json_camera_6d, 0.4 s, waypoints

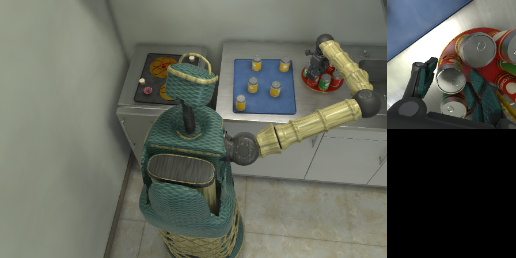R 679 -309 1947, 8 55 83, 80 -53 27, 63. Base. Camera 1602, -8 -55 -83
{"arm": {"position": [0.679, -0.309, 1.947], "rotation": [-0.590, -0.648, 0.483, 0.804, -0.530, 0.271], "gripper": 0.063}, "base": [0.000, 0.000, 0.000]}

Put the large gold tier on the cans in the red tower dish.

{"arm": {"position": [0.678, -0.313, 1.941], "rotation": [-0.588, -0.649, 0.484, 0.805, -0.527, 0.272], "gripper": 0.066}, "base": [0.000, 0.000, 0.000]}
